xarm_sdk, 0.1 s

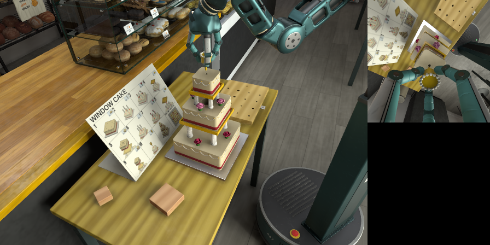R 236 500 379, 0 0 -100, -82 -57 0, 26, tips 0 -19 152, 19 11 152, -19 11 152. Base. Camera -416 917 782, 68 -33 -65, -49 -87 -7
arm.set_servo_cartesian([235.9, 500.3, 378.6, -179.9, 0.2, -55.5])
arm.set_gripper_position(148)
arm.move_thumb(0.0, -19.4, 152.0)
arm.move_index(19.1, 11.0, 152.0)
arm.move_middle(-19.2, 11.1, 151.6)
base.move(0.0, 0.0, 0.0)

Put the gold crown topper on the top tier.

arm.set_servo_cartesian([236.2, 500.0, 371.4, -181.2, -0.6, -55.5])
arm.set_gripper_position(62)
arm.move_thumb(0.0, -12.2, 149.3)
arm.move_index(8.9, 5.5, 147.4)
arm.move_middle(-8.9, 5.5, 147.2)
